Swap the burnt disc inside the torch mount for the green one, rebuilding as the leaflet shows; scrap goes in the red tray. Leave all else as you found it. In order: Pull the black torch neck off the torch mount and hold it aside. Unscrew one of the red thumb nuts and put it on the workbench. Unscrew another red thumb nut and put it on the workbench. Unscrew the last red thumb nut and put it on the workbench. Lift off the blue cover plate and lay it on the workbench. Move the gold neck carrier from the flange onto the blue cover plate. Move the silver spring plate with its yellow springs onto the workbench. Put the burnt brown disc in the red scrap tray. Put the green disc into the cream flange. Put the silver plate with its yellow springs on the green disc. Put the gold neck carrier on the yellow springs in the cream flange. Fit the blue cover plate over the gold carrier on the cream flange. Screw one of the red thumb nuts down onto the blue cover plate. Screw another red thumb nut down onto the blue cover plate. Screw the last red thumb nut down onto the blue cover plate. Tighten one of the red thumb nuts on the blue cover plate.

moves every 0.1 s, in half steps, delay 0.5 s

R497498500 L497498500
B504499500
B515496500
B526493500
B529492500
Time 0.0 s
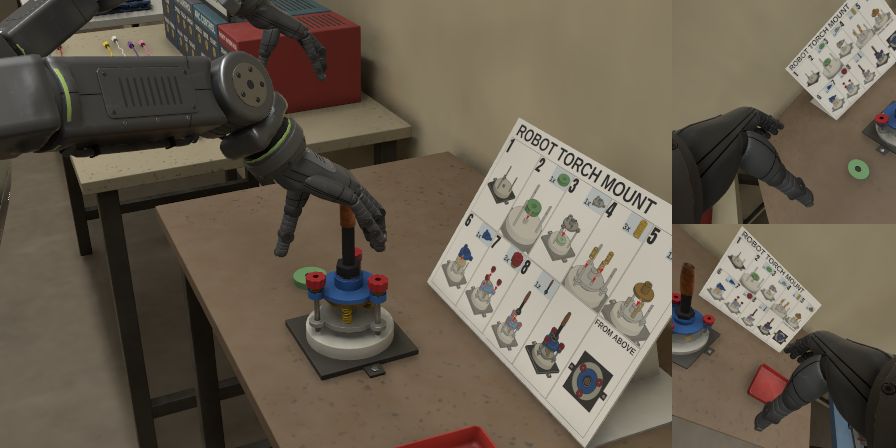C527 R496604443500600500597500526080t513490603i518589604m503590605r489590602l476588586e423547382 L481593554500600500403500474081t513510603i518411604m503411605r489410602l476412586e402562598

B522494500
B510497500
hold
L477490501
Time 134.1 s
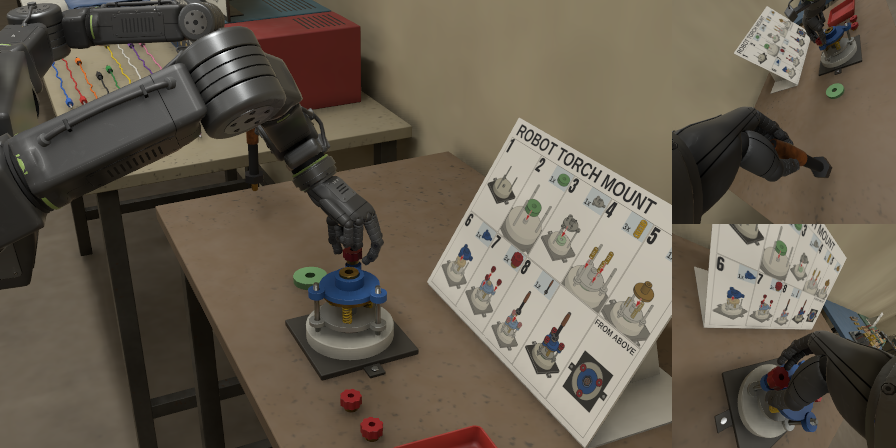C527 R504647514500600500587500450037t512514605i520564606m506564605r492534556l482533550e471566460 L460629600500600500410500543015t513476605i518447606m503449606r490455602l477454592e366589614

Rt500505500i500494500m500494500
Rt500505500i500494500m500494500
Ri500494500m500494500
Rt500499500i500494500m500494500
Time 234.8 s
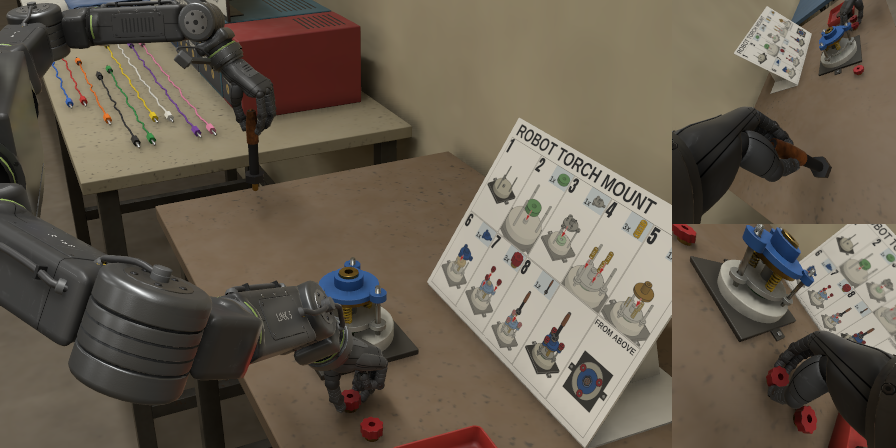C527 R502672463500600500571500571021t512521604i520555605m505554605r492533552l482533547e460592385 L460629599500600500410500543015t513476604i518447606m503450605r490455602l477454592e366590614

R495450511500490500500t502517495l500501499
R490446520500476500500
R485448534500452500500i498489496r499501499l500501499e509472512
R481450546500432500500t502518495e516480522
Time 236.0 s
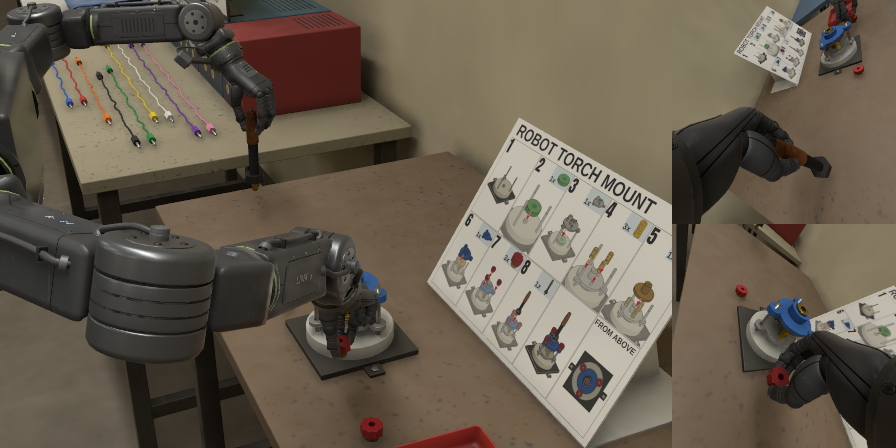C527 R498656474500600499527501596020t513521604i520554605m505553604r491535547l482535543e463585389 L460629599500600500410500543015t513476604i518447606m503450605r490455602l477454592e366589614

R482466549502426501500e532490588
R486484537502442501500e523492574
R491506523500466500500e515506551
R493524512e509516529
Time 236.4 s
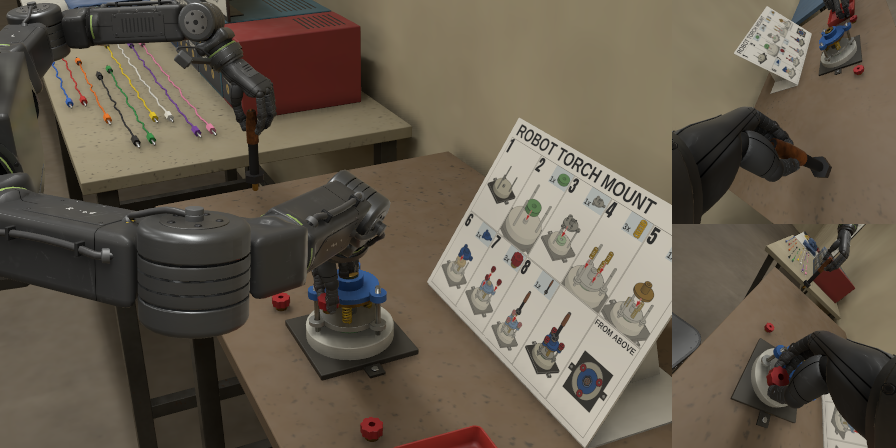C527 R494647486500600499473501596020t513521604i520554605m505553605r492536547l482535543e470586400 L460629599500600500410500543015t513476604i518447606m503450605r490455602l477454592e366590614

R495524504e503512512
R496512499501500498500
hold
R500498497
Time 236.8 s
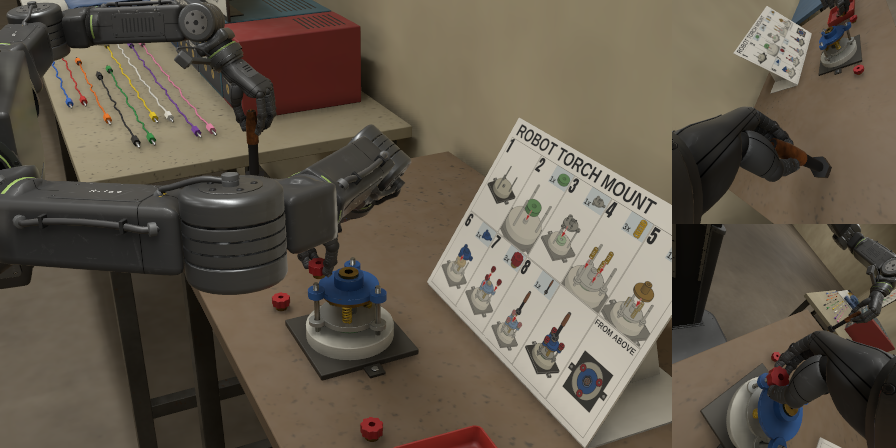C527 R491640495500600500435500576020t513521604i520554605m505553605r492536547l482535543e476585415 L460630600500600500410500543015t513476604i518447606m503450605r490455602l477454592e366589614

R500500497500500500500
hold
hold
hold
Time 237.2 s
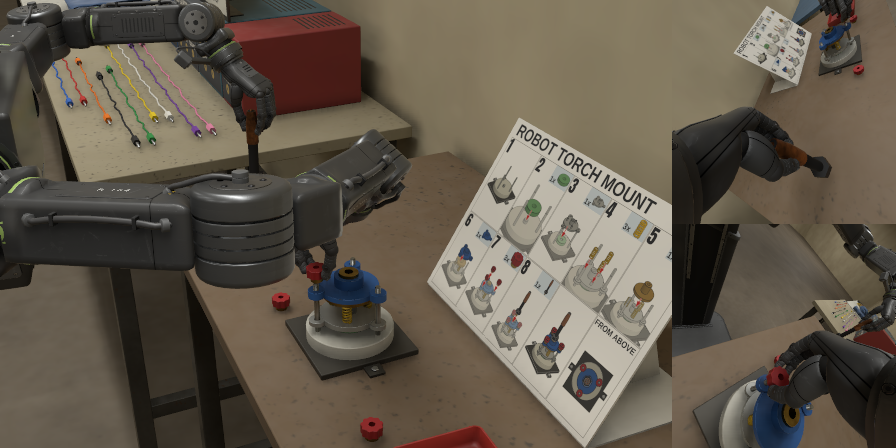C527 R490644497500600500427500569020t513521604i520554605m505553605r492536547l482535543e477587418 L460630599500600500410500543015t513476604i518447606m503450605r490455602l477454592e366590614

R498502496502500501500
R498504496
R498506496
R498506499 Lt501486496
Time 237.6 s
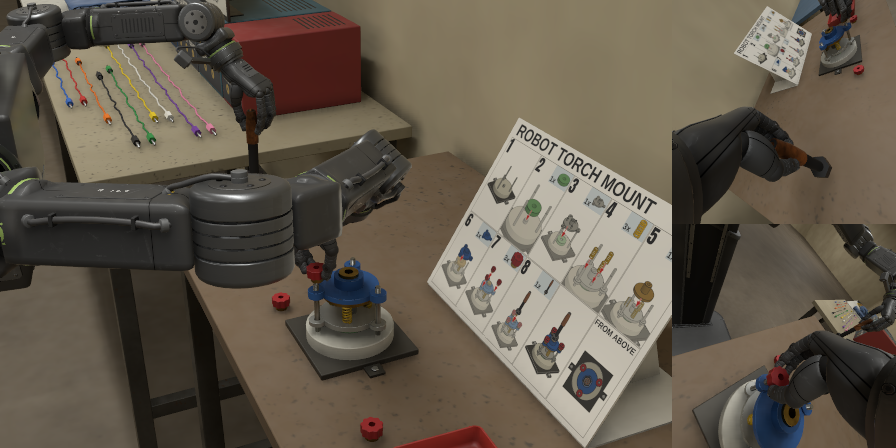C527 R491644497500600500427500569020t513521604i520554605m505553605r492536547l482535543e477587418 L460629600500600500410500543015t513476604i518447606m503450605r490455602l477454592e366590614

R498506499
R498506499
R498506496
R498508496
R498510496
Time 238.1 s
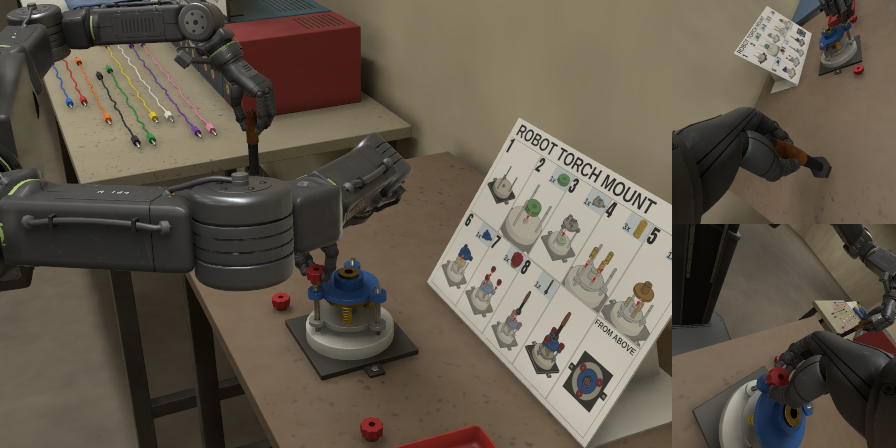C527 R490644497499600501427499569020t513521604i520554605m505553605r492536547l482535543e477588418 L460629600500600500410500543015t513476604i518447606m503450605r490455602l477454592e366590614

R500498497
Rt501521494
hold
hold
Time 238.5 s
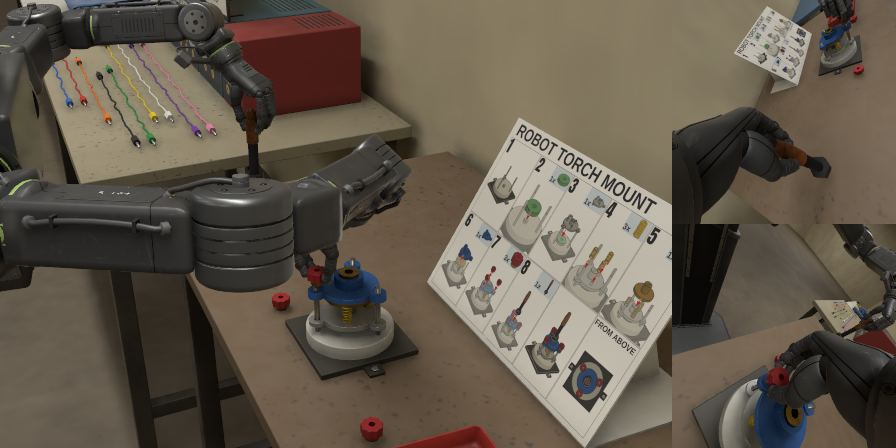C527 R491645497499600501427499569020t513521604i520554605m505553605r492536547l482535543e477588418 L460629600500600500410500543015t513476604i518447606m503450605r490455602l477454592e366590614

R497500498
hold
hold
R498498496
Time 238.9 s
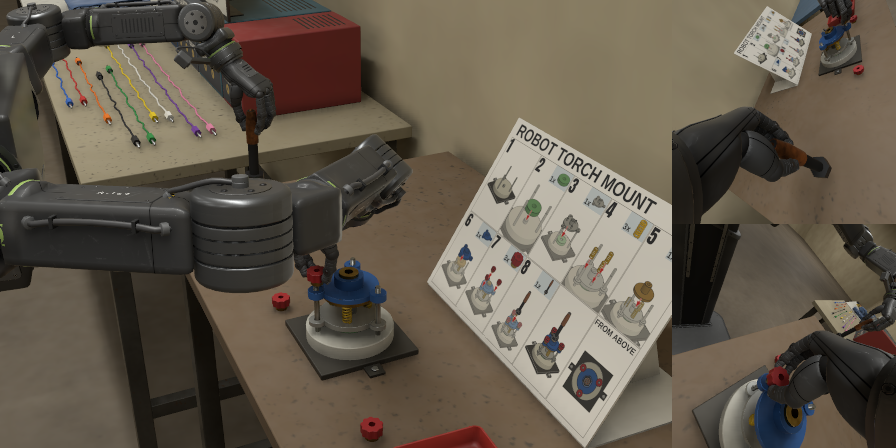C527 R491645497499600501427499569020t513521604i520554605m505553605r492536547l482535543e477588418 L460630600500600500410500543015t513476604i518447606m503450605r490455602l477454592e366590614

R498494496
hold
R495496496
hold
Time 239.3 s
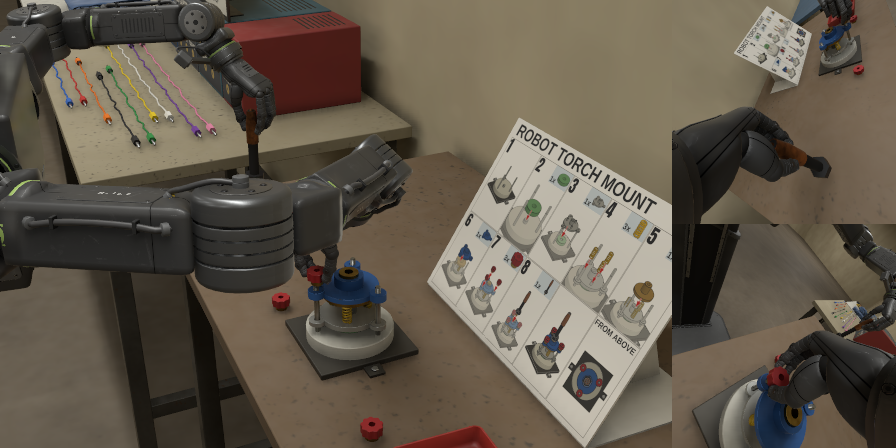C527 R490645497499600501427499569020t512521604i520554605m505553605r492536547l482535543e477588418 L460629600500600500410500543015t513476604i518447606m503450605r490455602l477454592e366590614

R497498498
hold
hold
R498498499497500500500
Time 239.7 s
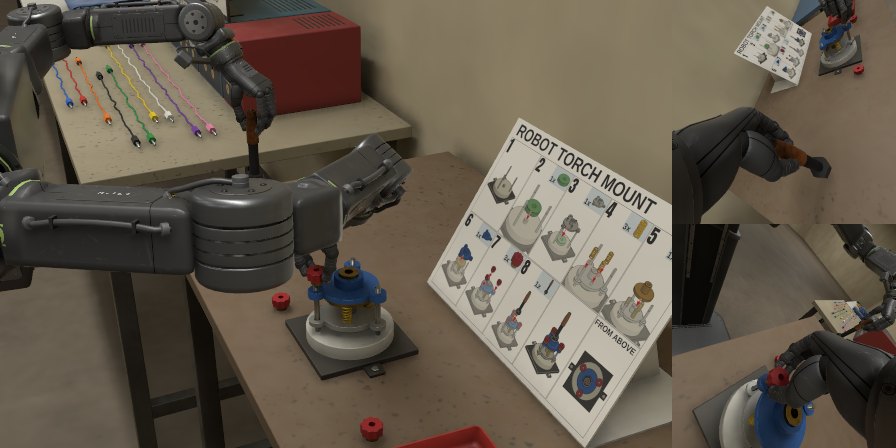C527 R490645497499600501427499569020t512521604i520554605m505553605r492536547l482535543e477588418 L460630600500600500410500543015t513476604i518447606m503450605r490455602l477454592e366590614

Lt503486496m500503499
hold
R500500497
R500502497
R500504497
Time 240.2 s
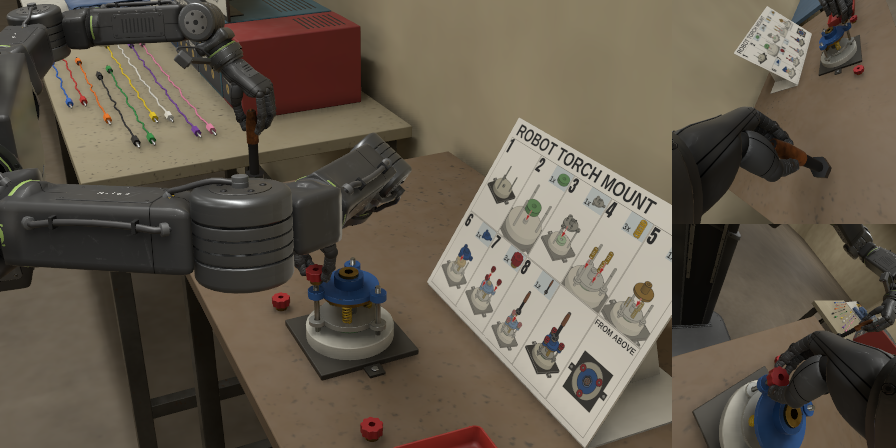C527 R490644497499600500427499569020t512521604i520554605m505553605r492536547l482535543e477588418 L460629600500600500410500543015t513476604i518447606m503450605r490455602l477454592e366590614

R500506497
R500506497
R500506497
R500508497
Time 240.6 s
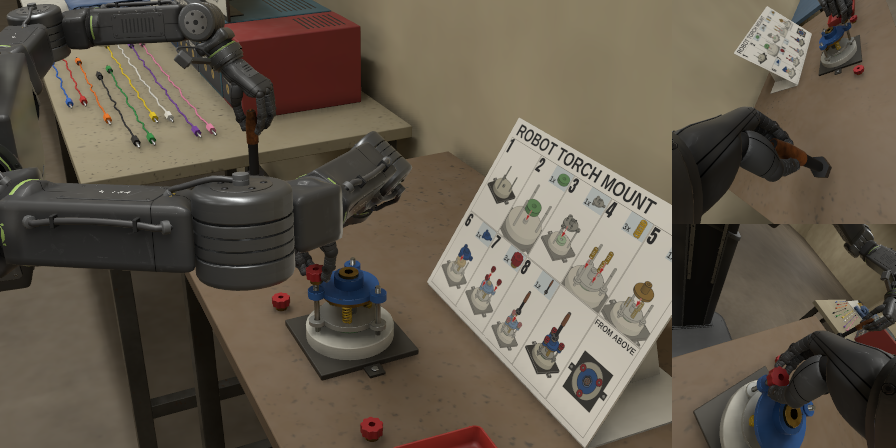C527 R490644497499600499427500569020t512521604i520554605m505553605r492536547l482535543e477588419 L460630600500600500410500543015t513476604i518447606m503450605r490455602l477454592e366590614

R500506497
R500504497
hold
R500500497
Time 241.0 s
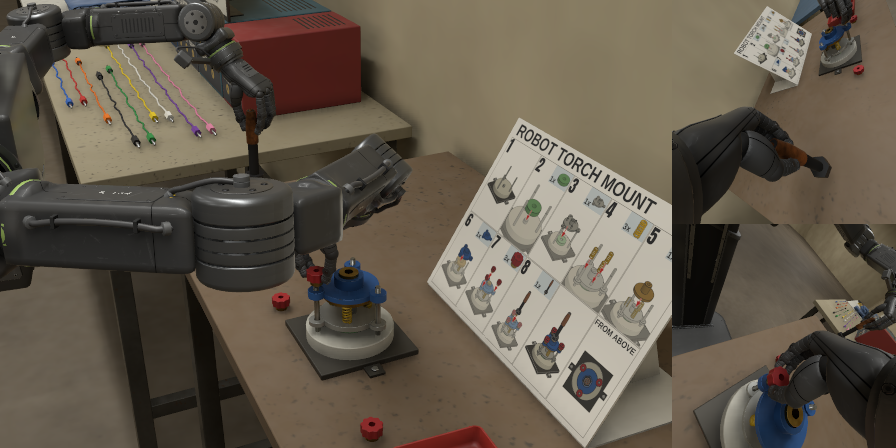C527 R490645497499600499427500569020t512521604i520554605m505553605r492536547l482535543e477588419 L460629600500600500410500543015t513476605i518447606m503450605r490455602l477454592e366590614

hold
hold
R500500497501534498500
R500500497501568498500e485480449
R498500496501592498500
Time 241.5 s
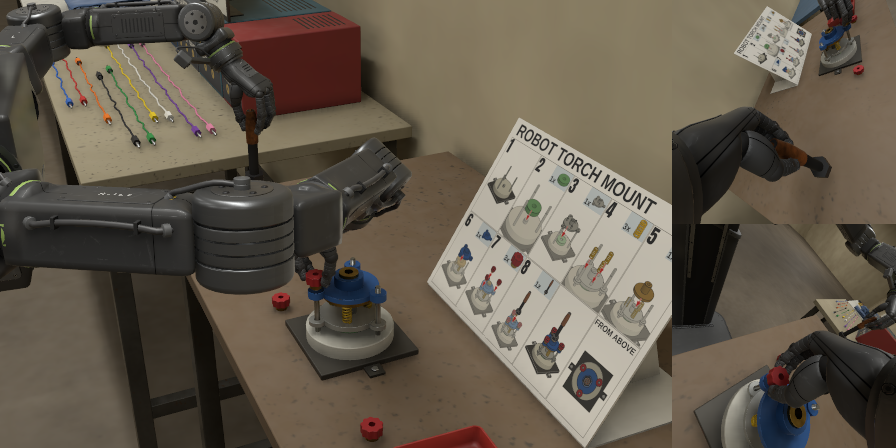C527 R490646497499600499427500569020t512521604i520555606m505554605r492536547l482535543e477589419 L460629600500600500410500543015t513476605i518447606m503450605r490455602l477454592e366590614

R501500496501598498500
R500500497501598498500e478440462
R500500497501598498500
R498498496502596501500e484428495
R498496496502590501500e491464496
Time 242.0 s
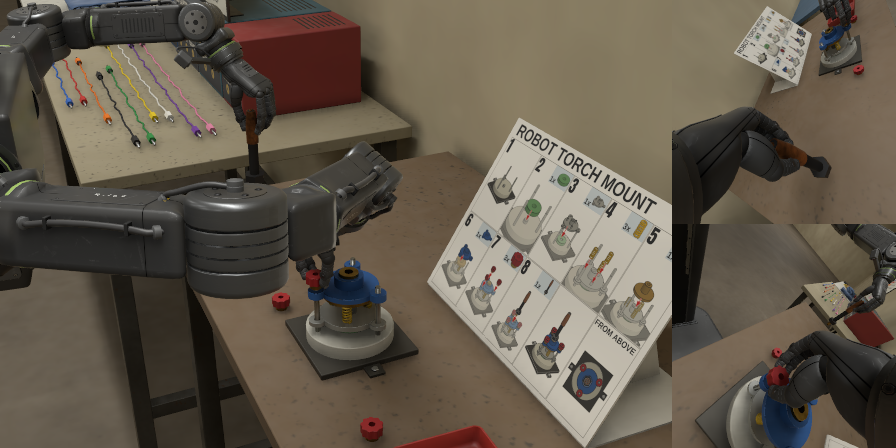C527 R490646497500600499446501584020t512521604i520555606m505554605r492536547l482535543e476588415 L460629600500600500410500543015t513476605i518447606m503450605r490455602l477454592e366590614

R498494496503566500500
R500492497
Rt504520494
hold
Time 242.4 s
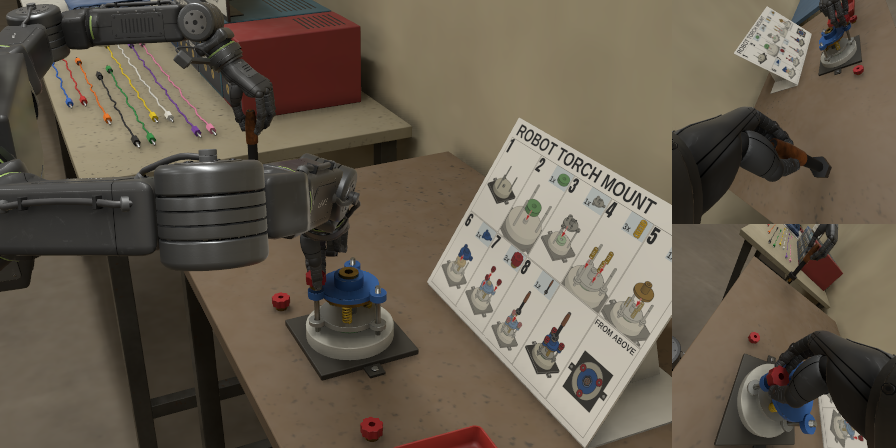C527 R491647497501600499504501600020t512522604i520555606m505554605r492536547l482535543e472578408 L460629600500600500410500543015t513476605i518447606m503450605r490455602l477454592e366590614

R497494498500500500500
hold
hold
R498492496t502512497i499492498m500495498 Lt501485496m501502499
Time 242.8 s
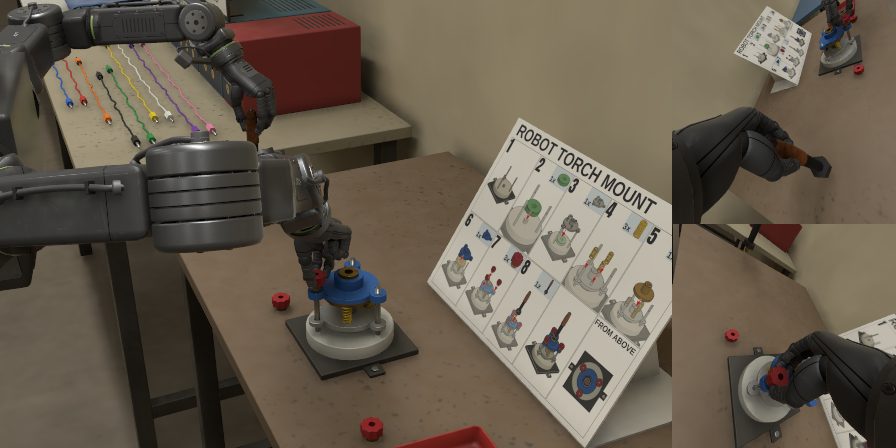C527 R491646497500600500539500592020t511522604i520555606m505554605r492536547l482535543e471573407 L460630600500600500410500543015t514476605i518447606m503450605r490455602l477454592e366590614

Rt500502500i500499500m500499500
R498490496t500499500i500501500m500501500
R497490498500498500500t500499500i500501500m500501500
R497494498500484500500t500498499i500502499m500502499
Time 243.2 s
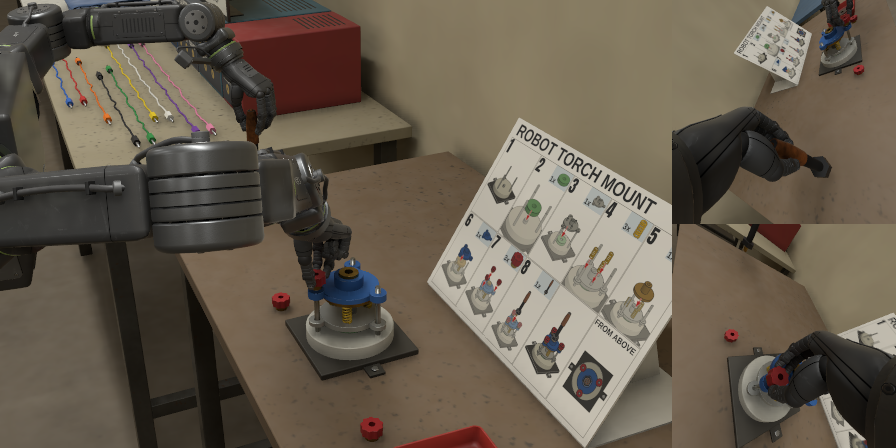C527 R491646497500600500539500592020t512521604i520555606m505554605r492536547l482535543e471573407 L460630600500600500410500543015t513476605i518447606m503450605r490455602l477454592e366590614

R498498499500466500500t500498500m500502500
R498504499500454500500t500494500i499507500m500507500r500500501l500499502
R501510498500452500500t501493500i500509500m500510500r500499503l500499503
R505510504502466501500r500497504l500498505
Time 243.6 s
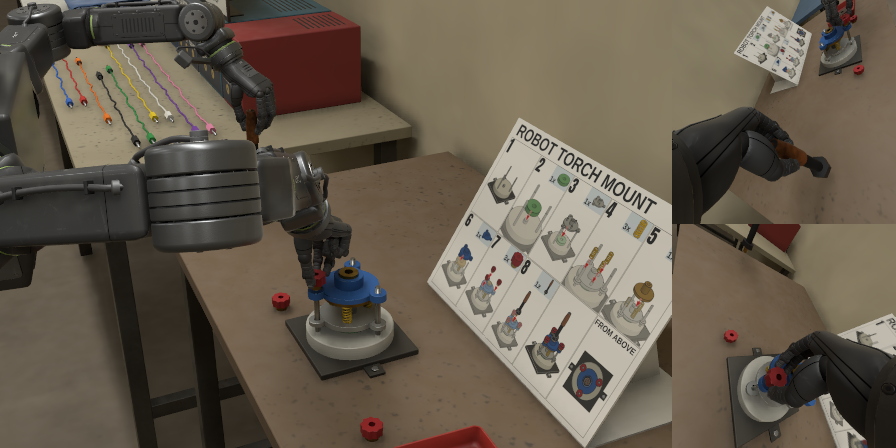C527 R491645497500600500539500592024t512520605i520557606m505556606r492536547l482535543e471573407 L460629600500600500410500543015t513476605i518448606m504450605r490455602l477454592e366590614

R510506510m500504500r500499505l500499503
R504504515t500499500l500500503
R491504516r500501503l500500501
R479502515r500500502l500500501
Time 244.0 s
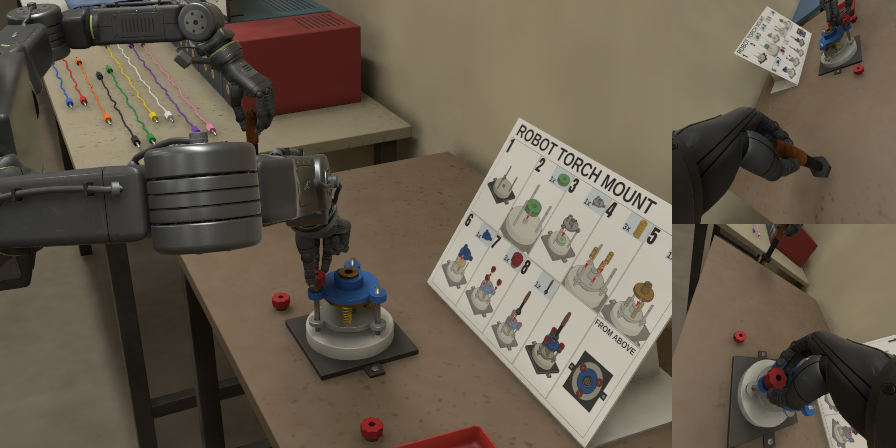C527 R491645497500600499520501598033t512516604i520562606m505561606r492536548l482535544e471573407 L460629600500600500410500543015t513476605i518448606m504450605r490455602l477454592e366590614

R474500515l500500501
R476500519t503504501r500500501e505486524
R481500526t504507501r500500501l501500501
R493500530t504510500l501499501
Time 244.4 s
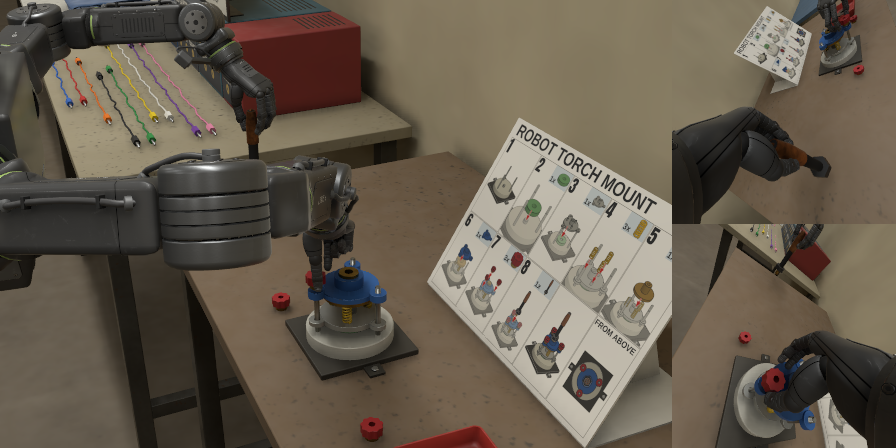C527 R492647499499600500509500600043t513511604i520567605m505567605r492534553l481534548e472578408 L460629600500600500410500543015t513476605i518448606m504450605r490455602l477454592e366590614

R505500531t502513500
R518500523t499513499
R528500513t496510499
R531500498t494506499
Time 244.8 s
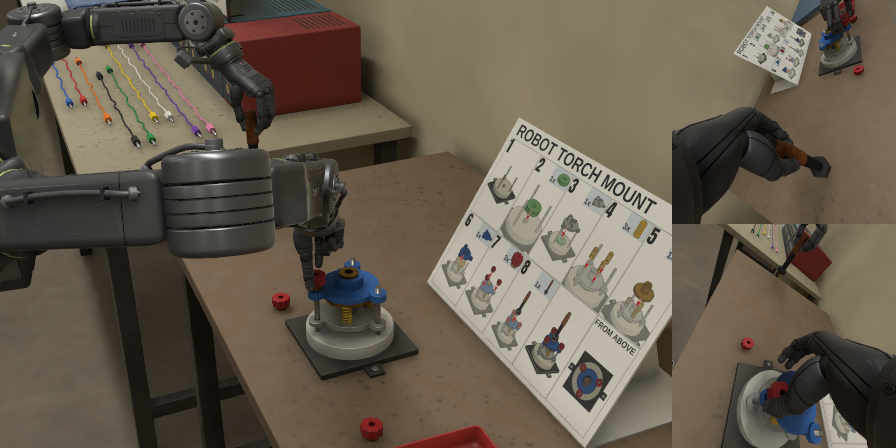C527 R488647502499600500509500600050t511504604i520567605m505567605r492534555l481534549e473576411 L460629599500600500410500543015t513476605i518448606m504450605r490455602l477454592e366590614

R529500487t494501500
R523500475t494496500 Lt503485495m500502499
R514500471t496494501
R501500468t497492501
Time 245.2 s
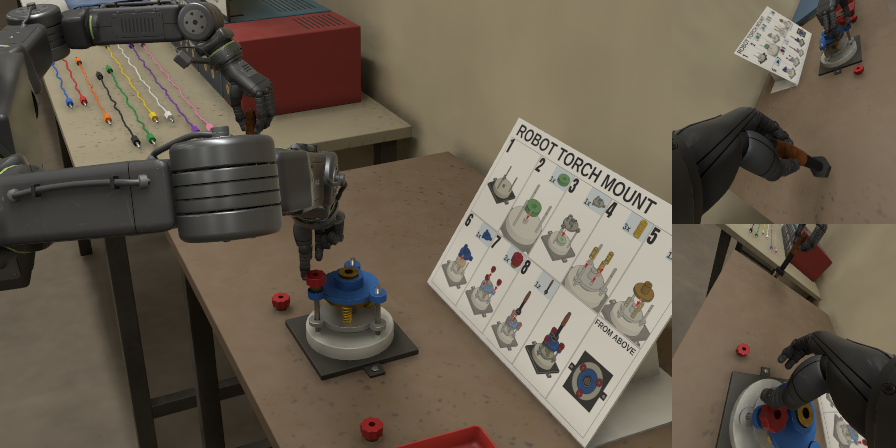C527 R489647507499600500509500600039t518516604i520567605m505567605r492534555l482533550e475576416 L460629600500600500410500543015t513476605i518448606m504450605r490455602l477454592e366590614

R490498470t499489501
R479498475t501491501
R470498483t504492500e492484487
R465500494t506494500e497486500
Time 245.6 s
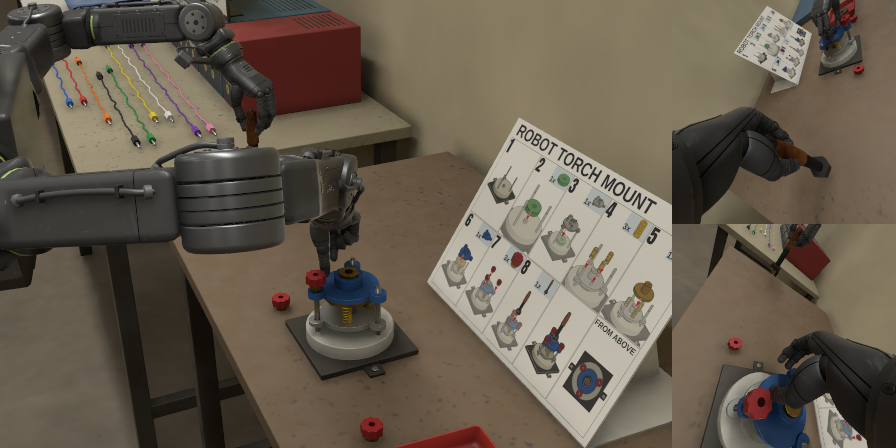C527 R494647506499600500509500600032t511522603i520567605m505567605r492534555l482533550e475578415 L460630600500600500410500543015t513476605i518447606m504450605r490455602l477454592e366590614

R466498505t507498500e500484510
R474498515t506502500
R482498524t505504500
R497498528t503506500
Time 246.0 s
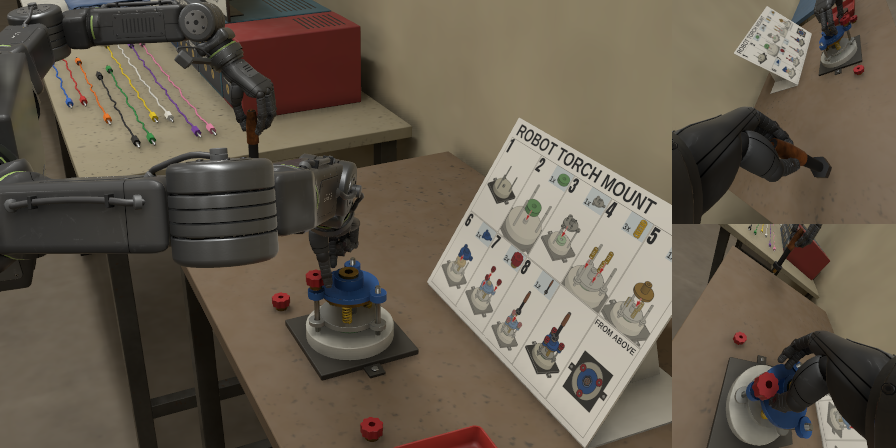C527 R493647501500600500509500600042t507512604i520567605m505567605r492534555l482533550e473578411 L460630599500600500410500543015t514476604i518447606m504450605r490455602l477454592e366590614

R507500528t501507501
R517500520t498508501
R525498513t495508500
R532500501t492507500
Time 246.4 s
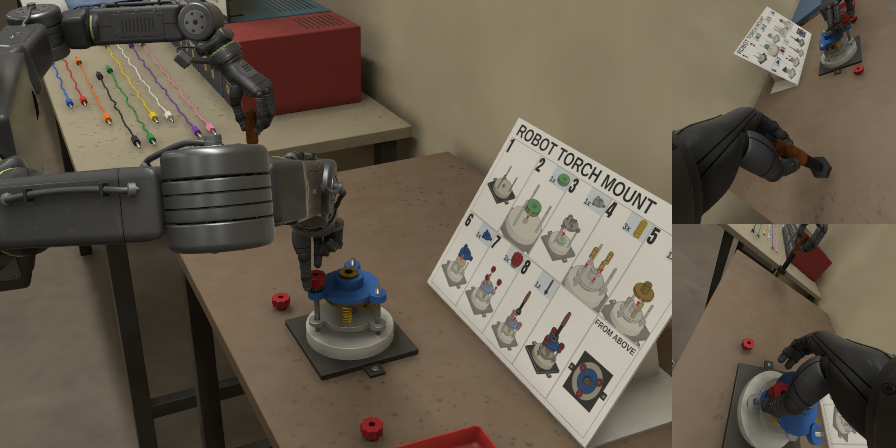C527 R488647502500600500509500600049t514505604i520567605m505567605r492534555l482533550e473575411 L460629599500600500410500543015t514476604i518447606m504450605r490455602l477454592e366590614

R534500488t490503499
R528502476t489499500
R516502467t491495500
R500502466t494492500
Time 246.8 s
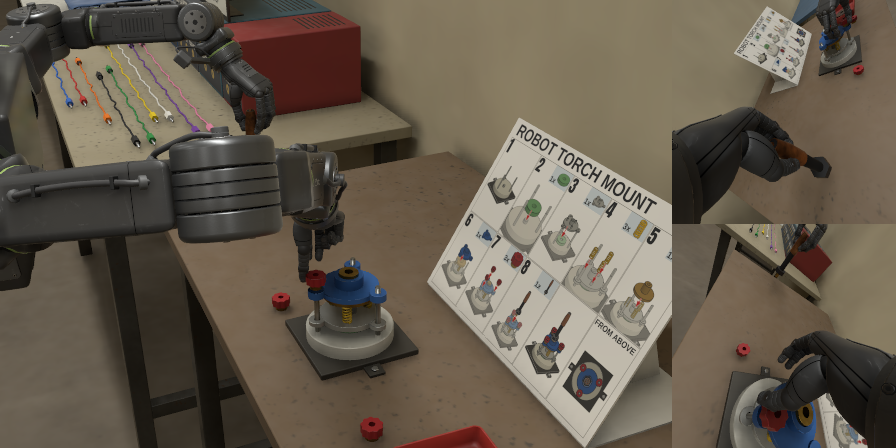C527 R489647507499600500509500600044t521510605i520567605m505567605r492534555l482533550e474576416 L460629600500600500410500543015t514476604i518447606m504450605r490455602l477454592e366590614

R488498469t498492500
R478498476t502495500
R472498484t505497501e492484487
R468500496t506498501e497486500
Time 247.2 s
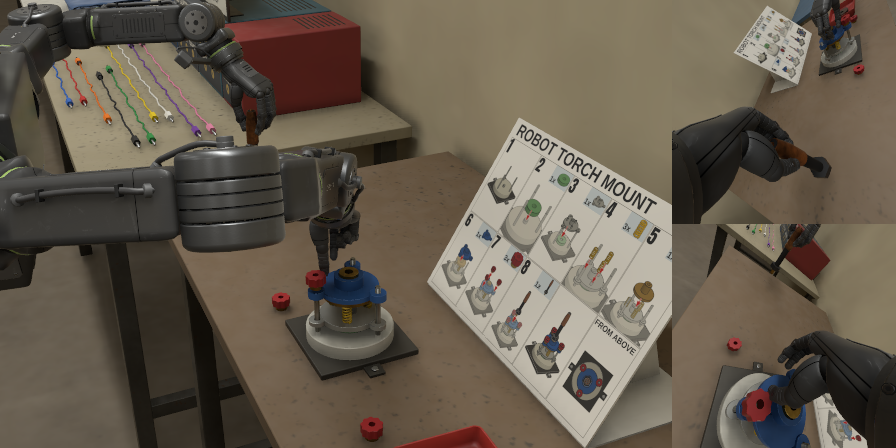C527 R494647506499600500509500600034t511520604i520567605m505567605r492534555l482533550e475578416 L460630600500600500410500543015t514476604i518447606m504450605r490455602l477454592e366590614

R466498505t508500501
R471500516t509503500
R479498525t509506500
R495498531t507508500
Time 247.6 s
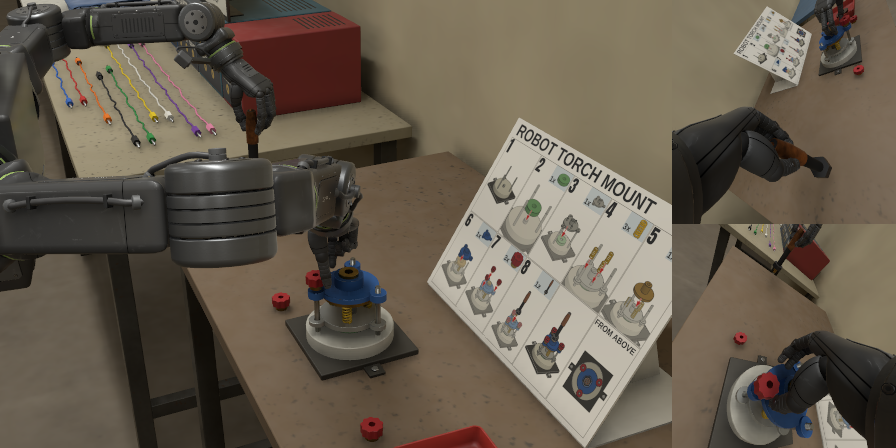C527 R493647501500600500509500600042t507512604i520567605m505567605r492534555l482533550e473578411 L460629599500600500410500543015t514476604i518447606m504450605r490455602l477454592e366590614

R507498530t503508500
R519500521t499507500
R525500511t496505500
R530500497t494503500 Lt501486496
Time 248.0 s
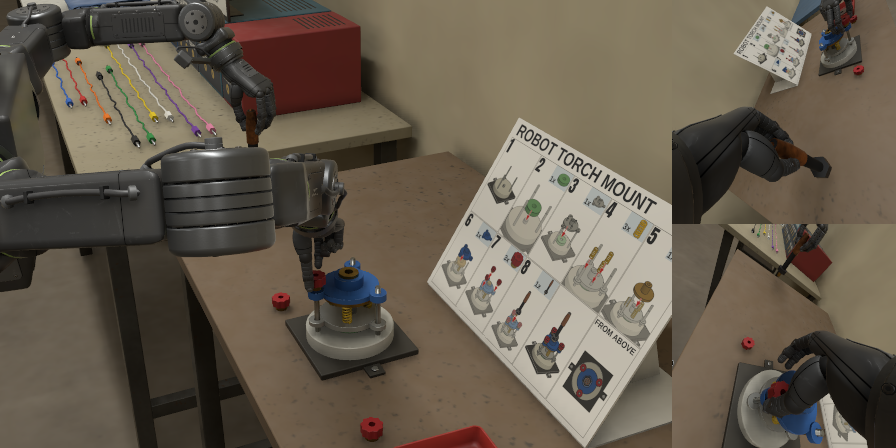C527 R488647502500600500509500600049t512505604i520567605m505567605r492534555l482533550e473576411 L460629599500600500410500543015t514476604i518447606m504450605r490455602l477454592e366590614

R531500488t492500500
R525500476t491496500
R515502469t491493500
R503502465t493490500e494502478
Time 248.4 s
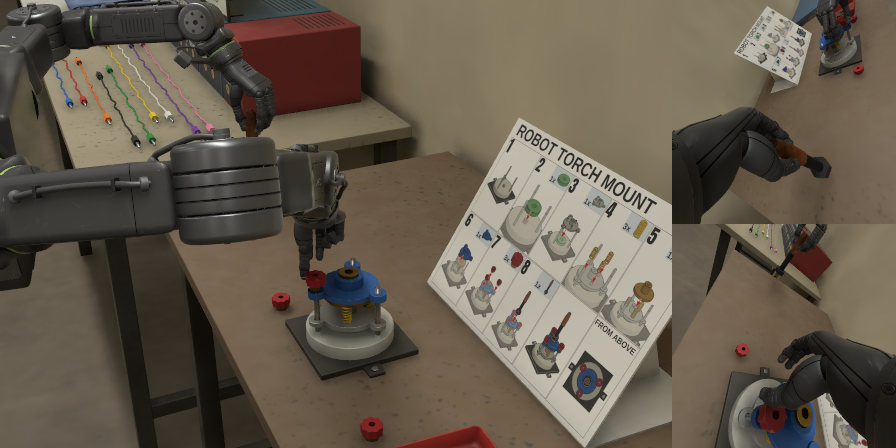C527 R489647507499600500509500600040t520515604i520567605m505567605r492534555l482533550e475576416 L460630600500600500410500543015t514476604i518447606m504450605r490455602l477454592e366590614

R489500467t496488500e492496477
R477498473t499489501e491488481
R470498483t502493501e494490488
R469500495t504496501
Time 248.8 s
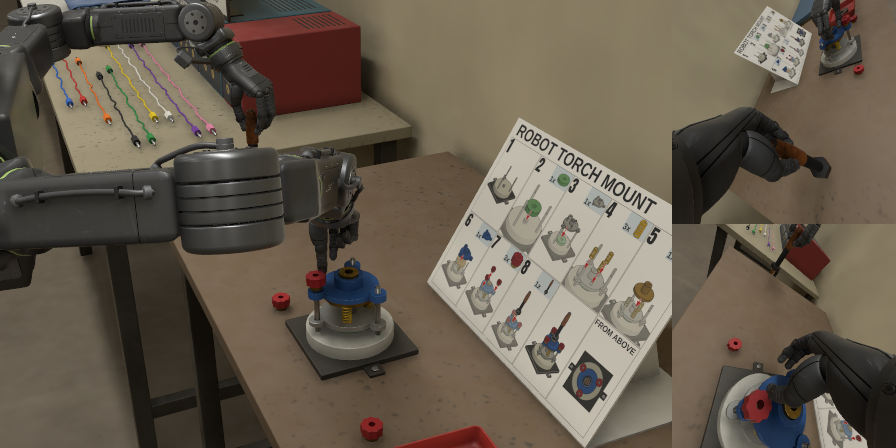C527 R494647506499600500509500600033t514522604i520567605m505567605r492534555l482533550e475578415 L460630600500600500410500543015t513476604i518447606m504450605r490455602l477454592e366590614

R469500505t505500500
R474500515t505503500
R481496523t504505500
R485488527t503507500
